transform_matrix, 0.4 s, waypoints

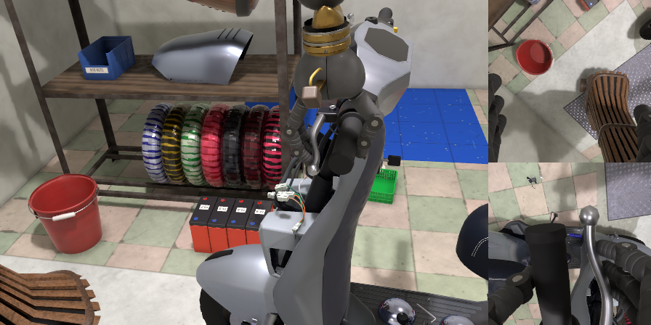R 546 -758 1016, 5 -7 -100, -64 76 -8, 56, tips 0 -37 144, 23 33 146, 0 36 147, -23 41 147. L 435 372 1163, 0 0 -100, 0 -100 0, 126, tips 0 76 145, 23 -74 147, 0 -74 147, -23 -74 147. Camera 154 -1190 1363, 42 74 -53, 84 -53 -8
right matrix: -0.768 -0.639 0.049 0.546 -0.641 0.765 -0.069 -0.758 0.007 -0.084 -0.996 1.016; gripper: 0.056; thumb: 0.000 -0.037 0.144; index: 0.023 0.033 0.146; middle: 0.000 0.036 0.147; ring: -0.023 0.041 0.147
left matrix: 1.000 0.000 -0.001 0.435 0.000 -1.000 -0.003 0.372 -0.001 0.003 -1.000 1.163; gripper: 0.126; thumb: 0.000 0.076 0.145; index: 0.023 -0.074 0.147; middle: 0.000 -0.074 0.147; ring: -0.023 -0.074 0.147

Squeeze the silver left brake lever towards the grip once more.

right matrix: -0.779 -0.625 0.048 0.543 -0.627 0.777 -0.063 -0.753 0.002 -0.079 -0.997 1.017; gripper: 0.061; thumb: 0.000 -0.041 0.144; index: 0.023 0.036 0.146; middle: 0.000 0.040 0.147; ring: -0.023 0.044 0.147
left matrix: 1.000 0.001 -0.001 0.436 0.001 -1.000 -0.003 0.372 -0.001 0.003 -1.000 1.162
